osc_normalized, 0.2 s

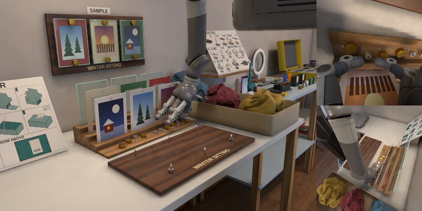R 542 -376 31, 29 12 -95, 11 98 16, 20, tips 0 -23 158, 30 125 157, 0 20 160, -30 121 160. Camera 16 666 401, 50 -83 -25, -86 -51 -3

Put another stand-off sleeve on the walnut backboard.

[0.002, 0.000, -0.044, 0.000, 0.000, 0.000, 0.74, 0.000, 0.000, 0.000, 0.000, 0.000, 0.000, 0.000, 0.000, 0.000, 0.000, 0.000, 0.000]
